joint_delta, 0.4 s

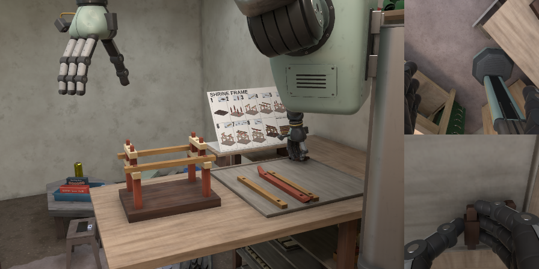R joints 67 76 -123 56 -42 15 121, 286 -757 34, -9 -11 -99, 77 -64 0, 14, tips 0 -16 144, 23 12 146, 0 16 147, -23 14 146. L joints -15 138 28 121 -67 41 -121, 429 314 486, 0 0 -100, 0 -100 0, 126, tips 0 76 145, 23 -74 147, 0 -74 147, -23 -74 147. Torso joints 927. Base. Camera -117 880 559, 47 -85 -24, -88 -48 -3

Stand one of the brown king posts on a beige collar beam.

R599597550595398454436486t500515494i500494497m500488495r500492497 L501499500501500500500500 B500500500
